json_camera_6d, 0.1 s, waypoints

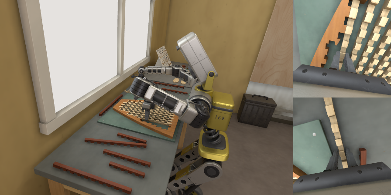R -57 -37 1614, -8 90 42, 31 -38 87, 25. L 3 131 1221, -8 91 41, 30 -37 88, 15. Base. Camera 670, 8 -90 -42
{"right": {"position": [-0.057, -0.037, 1.614], "rotation": [-0.947, -0.204, 0.248, 0.310, -0.378, 0.873], "gripper": 0.025}, "left": {"position": [0.003, 0.131, 1.221], "rotation": [-0.950, -0.197, 0.244, 0.302, -0.367, 0.880], "gripper": 0.015}, "base": [0.000, 0.000, 0.000]}

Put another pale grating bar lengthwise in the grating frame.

{"right": {"position": [-0.057, -0.038, 1.613], "rotation": [-0.949, -0.203, 0.240, 0.303, -0.385, 0.872], "gripper": 0.025}, "left": {"position": [0.004, 0.132, 1.222], "rotation": [-0.950, -0.198, 0.243, 0.303, -0.376, 0.876], "gripper": 0.000}, "base": [-0.001, 0.000, 0.000]}
